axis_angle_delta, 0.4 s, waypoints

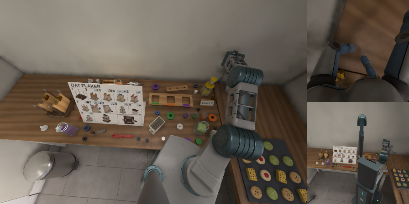R 741 4 46, 8 -33 -94, -98 -18 -2, 30, tips 0 -24 157, 124 0 138, 0 25 158, -124 0 138. Base. Head 34 62. Camera -6 199 757, 39 26 -88, 56 -83 0

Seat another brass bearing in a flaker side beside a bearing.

position: -0.7 0.7 3.0; rotation: 0.04 0.07 1.00 0.3; gripper: 3.0; thumb: 0.0 0.0 0.0; index: 0.0 0.0 0.0; middle: 0.0 0.0 0.0; ring: 0.1 0.0 0.1
base: 0.0 0.0 0.0
head: -0.5 -0.4
